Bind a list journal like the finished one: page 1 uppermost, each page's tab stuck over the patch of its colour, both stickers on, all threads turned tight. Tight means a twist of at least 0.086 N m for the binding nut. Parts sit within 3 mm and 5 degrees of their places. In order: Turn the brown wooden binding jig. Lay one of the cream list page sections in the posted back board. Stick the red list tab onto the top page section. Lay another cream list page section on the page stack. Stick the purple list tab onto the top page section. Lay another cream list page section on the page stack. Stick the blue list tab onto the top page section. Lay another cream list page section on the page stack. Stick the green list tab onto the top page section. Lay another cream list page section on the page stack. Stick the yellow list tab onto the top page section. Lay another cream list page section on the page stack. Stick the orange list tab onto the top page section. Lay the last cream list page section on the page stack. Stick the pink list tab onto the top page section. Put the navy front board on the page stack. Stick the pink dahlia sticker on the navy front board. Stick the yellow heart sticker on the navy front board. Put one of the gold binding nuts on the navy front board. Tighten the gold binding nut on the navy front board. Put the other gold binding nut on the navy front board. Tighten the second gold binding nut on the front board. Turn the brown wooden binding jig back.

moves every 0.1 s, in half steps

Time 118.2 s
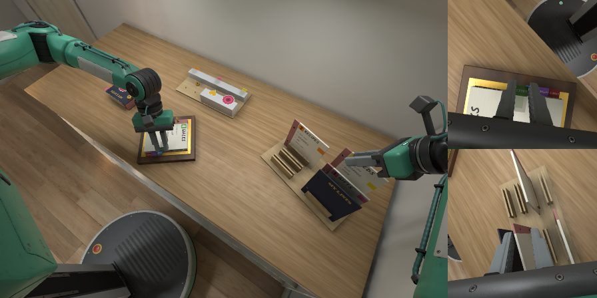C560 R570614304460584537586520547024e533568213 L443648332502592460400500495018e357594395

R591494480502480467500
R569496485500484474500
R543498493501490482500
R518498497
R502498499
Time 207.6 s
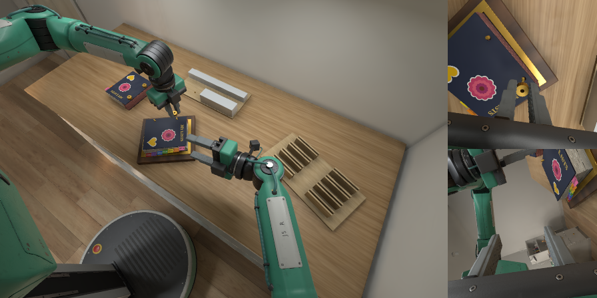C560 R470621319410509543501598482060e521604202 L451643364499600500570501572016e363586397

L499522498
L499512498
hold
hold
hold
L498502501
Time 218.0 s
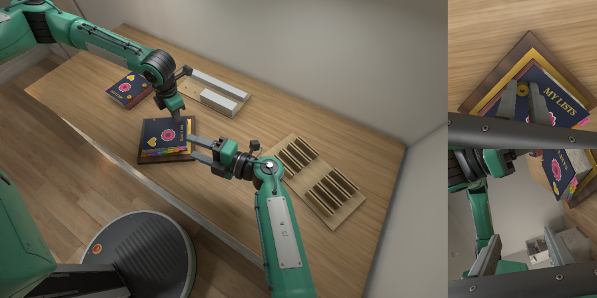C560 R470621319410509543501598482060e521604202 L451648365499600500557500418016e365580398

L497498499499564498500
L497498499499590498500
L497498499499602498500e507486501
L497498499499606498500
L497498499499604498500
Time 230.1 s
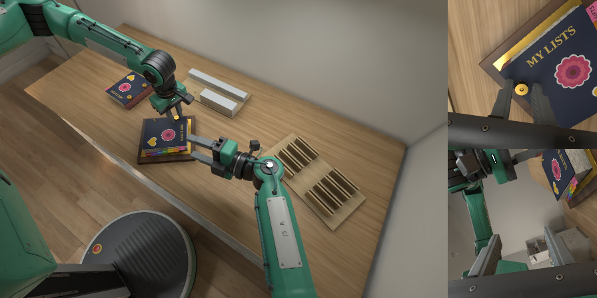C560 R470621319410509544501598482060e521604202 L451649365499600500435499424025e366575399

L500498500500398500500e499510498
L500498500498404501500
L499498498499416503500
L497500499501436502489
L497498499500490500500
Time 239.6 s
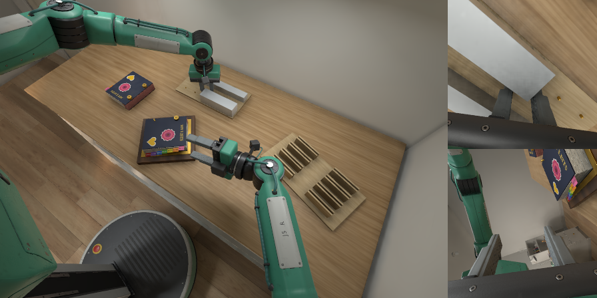C560 R470621319410509543501598482060e521604202 L476660404499600500400499507018e387579390

hold
hold
L497498499500500500496
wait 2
L497488499
L497476499
L495458498499496498500
L490446491500490500500e491474510
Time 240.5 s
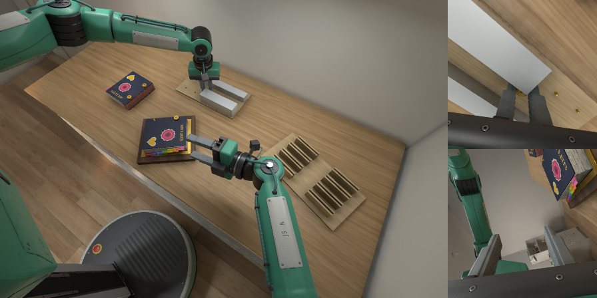C560 R470621319410509543501598482060e521604202 L476657404499600500400499507017e386577391

L478444477500474500500e476468516
L462450459498458501500e461468520
L449460445498442501500e450482521
L443466439498430501500e447486519
L443474441498424501500e450488516
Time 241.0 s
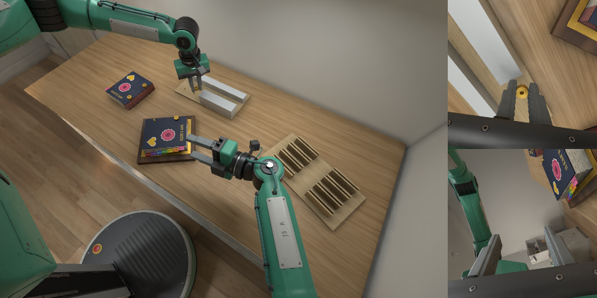C560 R470621319410509543501598482060e521604202 L466644394500600501407500464016e374570397

L446480448498424501500
L450484451499422503500
L453486454497422503500
L454486456498422501500
L451486455498420501500e464496506
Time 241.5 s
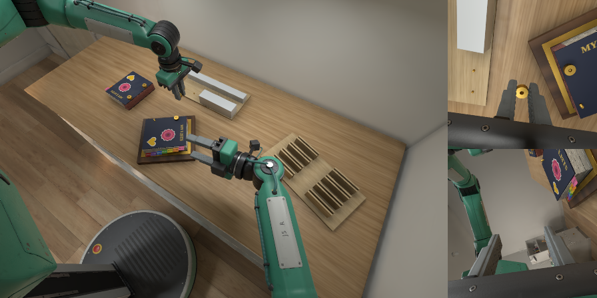C560 R470621319410509543501598482060e521604202 L453640382500600500453500412016e363569400

L445488451498420501500e466492506
L442488448498424501500e463496504
L434490445499422503500
L434492445499426503500
L441500451498438501500
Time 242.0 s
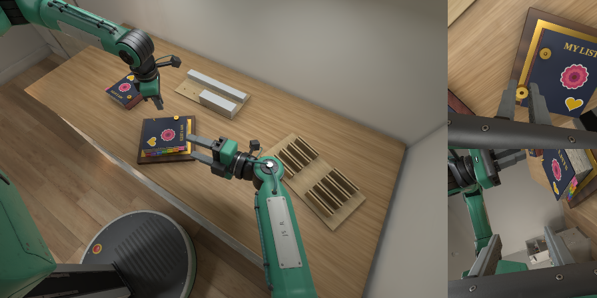C560 R470621319410509543501598482060e521604202 L439638370500600500516500401016e351568402

L456508462498454501500
L476512479498472501500
L490512491500488500500
L497506497500496500500
hold
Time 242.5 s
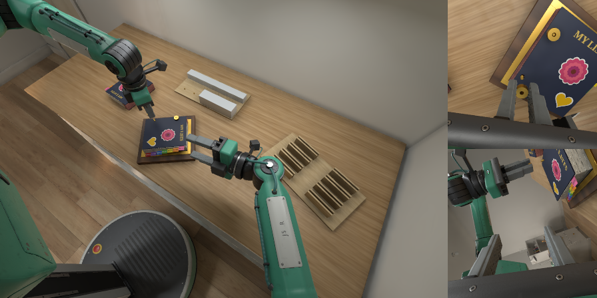C560 R470621319410509543501598482060e521604202 L431640364500600499544499410016e347571402

hold
L500510500
L503522501
L502526499
L499522498
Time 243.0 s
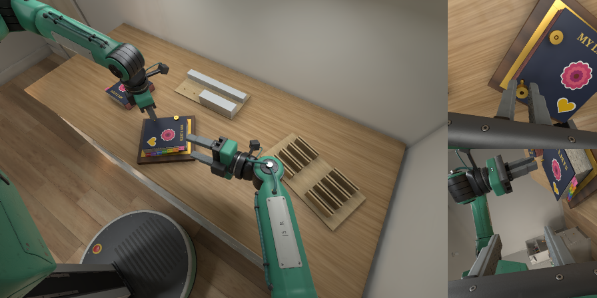C560 R470621319410509543501598482060e521604202 L431644364500600499544499410016e347573401

L499512498
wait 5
L499498498
hold
hold
hold
L500500500
L500504500
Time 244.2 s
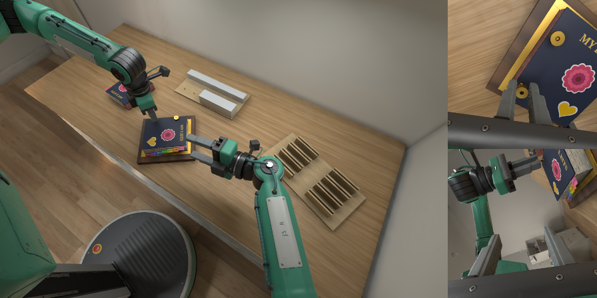C560 R470621319410509544501598482060e521604202 L432646364500600499544499410016e348574401

L498508501
L497510499
L497508499
L499508498
L499506498
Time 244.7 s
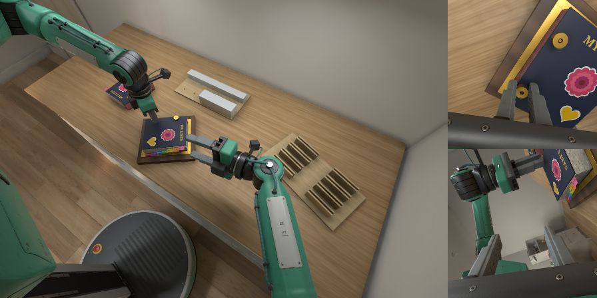C560 R470621319410509543501598482060e521604202 L432648364500600499544499410017e348575401

L499498498
hold
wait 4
L499498498500506500500
L499498498499530498500
L499500498499558498500
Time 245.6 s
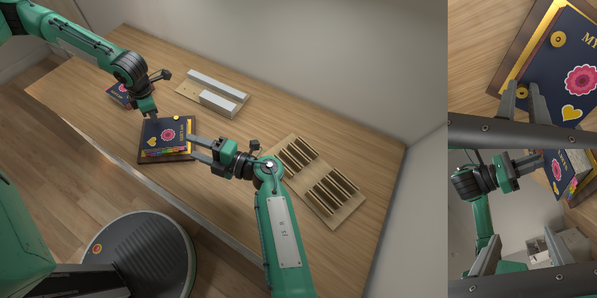C560 R470621319410509543501598482060e521604202 L432648364500600499540500409016e348575401

L498500496501584497500
L498500496501598497500e512484502
L498500496501606497500
L497498497501608497500
L497498497501610497500
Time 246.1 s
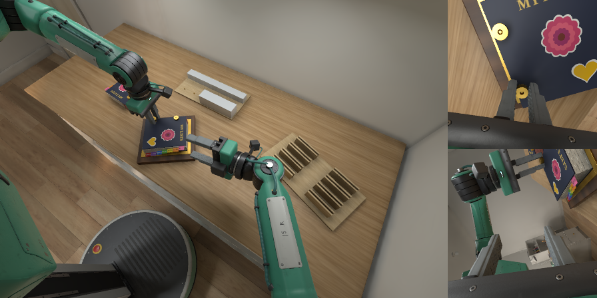C560 R470621319410509544501598482060e521604202 L432648363500600499450499414016e349571402

L496498500501604497500e507482501
L497498499501580497500
L498498501501552497500
L498498501502538499500
L498498501502536499500
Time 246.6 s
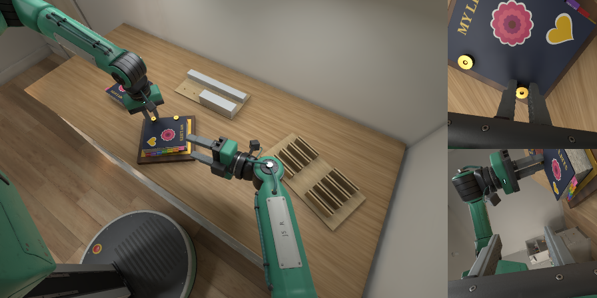C560 R470621319410509543501598482060e521604202 L431648363500600499407500462016e350569402

L498498501501536497500
L498498501501542497500
L496498502501566497500
L496498502501592497500e506488500
L497498503501606497500
